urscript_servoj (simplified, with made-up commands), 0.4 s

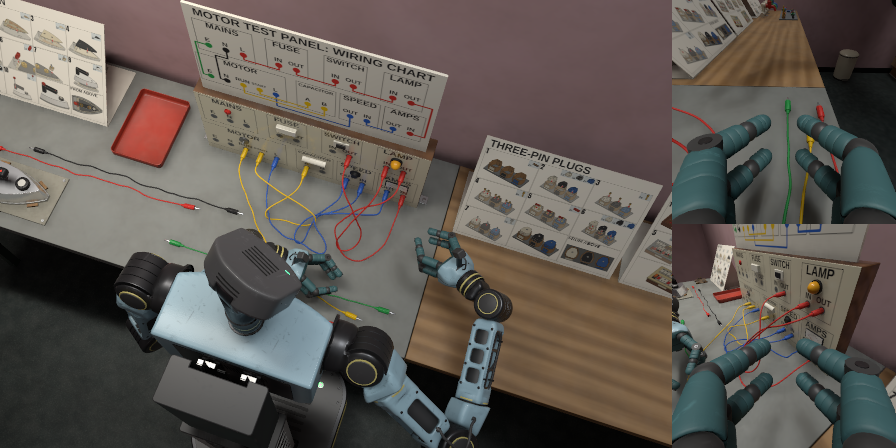R joints -39 48 44 126 121 -60 30, 400 -287 211, 55 78 -29, 82 -57 0, 22, tips 19 -19 131, 19 19 131, -19 20 131, -19 -19 131. L joints -14 10 -33 130 53 -70 38, 277 -99 85, 3 -92 -40, -100 -3 0, 23, tips 19 19 131, 19 -20 131, -19 -20 131, -19 19 131. Torso joints 663. Base. Camera -224 -241 1682, 37 10 -92, 32 -95 2
right: servoj([-0.6732, 0.8416, 0.7658, 2.2012, 2.1189, -1.0483, 0.5306])
right: rq_move(204)
right: set_thumb([0.019, -0.019, 0.131])
right: set_index([0.019, 0.019, 0.131])
right: set_middle([-0.019, 0.020, 0.131])
right: set_ring([-0.019, -0.019, 0.131])
left: servoj([-0.2367, 0.1728, -0.5741, 2.2648, 0.9182, -1.2190, 0.6591])
left: rq_move(203)
left: set_thumb([0.019, 0.019, 0.131])
left: set_index([0.019, -0.020, 0.131])
left: set_middle([-0.019, -0.020, 0.131])
left: set_ring([-0.019, 0.019, 0.131])
set_torso([0.663])
set_base([0.000, 0.000, 0.0000])

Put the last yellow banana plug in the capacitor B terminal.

right: servoj([-0.6731, 0.8417, 0.7642, 2.2027, 2.1180, -1.0466, 0.5305])
right: rq_move(205)
right: set_middle([-0.019, 0.019, 0.131])
left: servoj([-0.1964, 0.0960, -0.7593, 2.1082, 0.8324, -1.1845, 0.6062])
left: set_index([0.019, -0.019, 0.131])
